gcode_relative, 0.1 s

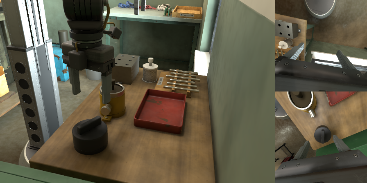R 506 -547 139, 0 0 -100, 98 -19 0, 78. L 442 118 242, 0 0 -100, 0 100 0, 110. Camera 738 -982 403, -23 85 -47, 96 27 4

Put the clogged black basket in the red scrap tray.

T1 G91 G1 X-0.8 Y22.4 Z4.4 A0.0 B0.0 C0.0 S58.9
